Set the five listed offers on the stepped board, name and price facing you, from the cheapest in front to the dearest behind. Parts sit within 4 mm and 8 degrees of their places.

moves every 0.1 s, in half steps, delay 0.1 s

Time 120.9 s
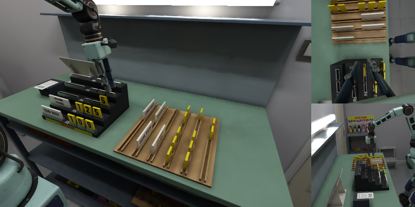C532 R455570402517599498485500401030e407469330

R572494471500464500500
R572498468499464498500
R570500470499464498500
R570504470499464498500
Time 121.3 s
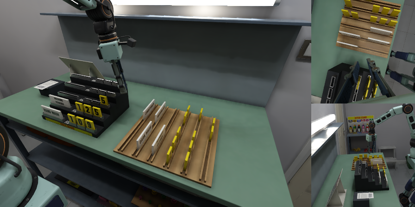C532 R471569395517599502513500401030e414466325

R570508470500464500500
R573510470500464500500
R572510468499464498500
R570514470499462498500
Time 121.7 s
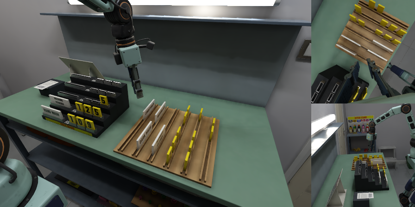C532 R487571388516599506540499408030e420466324

R569516471500464500500
R572518471500464500500
R569520471500464500500
R566524471502464499500
